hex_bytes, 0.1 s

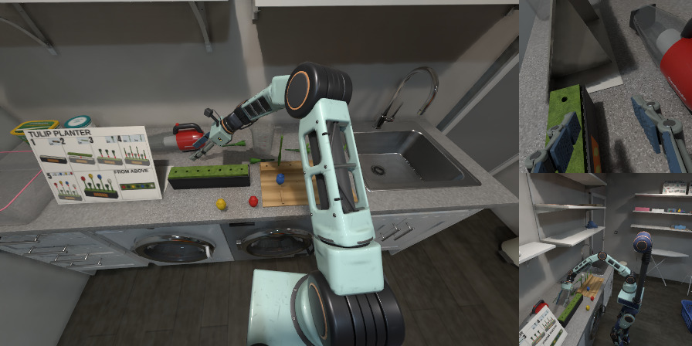R -270 518 560, -79 61 -5, -6 1 100, 67. Base. Camera 652, 0 77 64, 100 0 0

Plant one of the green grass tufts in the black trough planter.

7A883379A8157367F4C11800800800
